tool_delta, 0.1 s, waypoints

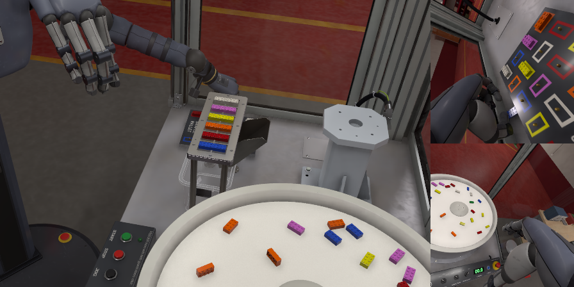R -153 339 588, 0 100 0, 68 0 -73, 96, tips 15 -12 123, 21 106 124, 4 106 125, -13 107 122, -28 104 102. L 91 956 1403, 6 93 35, -99 0 16, 11, tips 17 -28 106, 18 -66 107, 7 -43 74, -10 -40 66, -21 -39 60. Base. Camera 1721, 4 62 78, 100 -6 0

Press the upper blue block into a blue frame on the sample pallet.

R500500500 L487501515500489501495t500498499i500502499m500500500r500500499l501500500 B500500500
